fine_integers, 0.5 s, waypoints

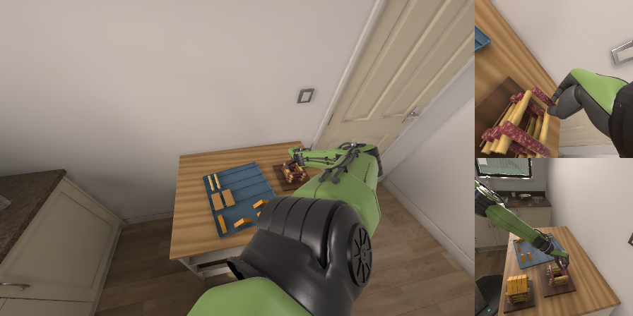R 227 -770 113, -13 -39 -91, 73 -66 18, 2, tips 15 34 125, 16 60 125, 7 44 67, -10 42 59. Base. Head -52 46. Camera 99 -64 792, 43 -55 -72, -79 -61 0
22664,-77047,11347,25753,10934,-3990,242,1478,3443,12452,1585,5985,12512,681,4384,6702,-1015,4181,5935,0,0,0,-9091,8054

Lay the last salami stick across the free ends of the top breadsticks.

22732,-77090,9968,25769,10915,-4004,0,1678,4043,12252,1657,5444,12353,674,4379,6684,-1013,4183,5927,2,0,-9,-8923,8061
